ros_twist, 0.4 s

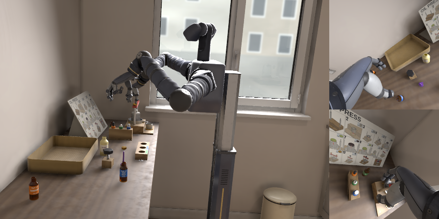R 452 -281 249, -1 -1 -100, 75 -66 0, 44, tips 15 17 124, 24 76 126, 6 77 125, -10 40 66, -22 39 59. L 469 291 375, 0 0 -100, -100 0 0, 73, tips 15 -3 125, 24 -91 126, 7 -91 125, -10 -40 66, -22 -39 60. Base. Camera 298 1838 682, -3 -98 -22, -100 1 6

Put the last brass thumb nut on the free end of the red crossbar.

right_twist: {linear: {x: 0.014, y: 0.143, z: -0.054}, angular: {x: 0.01, y: 0.02, z: 1.38}}
right_gripper: {position: 0.044}
right_thumb: {thumb_x: 0.000, thumb_y: 0.000, thumb_z: 0.000}
right_index: {index_x: 0.000, index_y: 0.000, index_z: 0.000}
right_middle: {middle_x: 0.000, middle_y: 0.000, middle_z: 0.000}
right_ring: {ring_x: 0.000, ring_y: 0.000, ring_z: 0.000}
right_little: {little_x: 0.000, little_y: 0.000, little_z: 0.000}
left_twist: {linear: {x: 0.000, y: 0.000, z: 0.000}, angular: {x: 0.00, y: 0.00, z: 0.00}}
left_gripper: {position: 0.073}
left_thumb: {thumb_x: 0.000, thumb_y: 0.000, thumb_z: 0.000}
left_index: {index_x: 0.000, index_y: 0.000, index_z: 0.000}
left_middle: {middle_x: 0.000, middle_y: 0.000, middle_z: 0.000}
left_ring: {ring_x: 0.000, ring_y: 0.000, ring_z: 0.000}
left_little: {little_x: 0.000, little_y: 0.000, little_z: 0.000}
cmd_vel: {linear: {x: 0.000, y: 0.000}, angular: {z: 0.000}}
